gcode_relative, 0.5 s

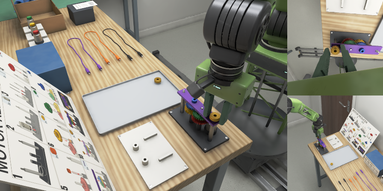R 740 183 93, 0 0 -100, 17 -98 0, 32. Camera 1102 401 514, -44 -62 -66, -80 60 -4

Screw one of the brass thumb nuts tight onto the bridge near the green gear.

G91 G1 X0.1 Y0.2 Z0.0 A-0.2 B-0.3 C43.6 S31.6
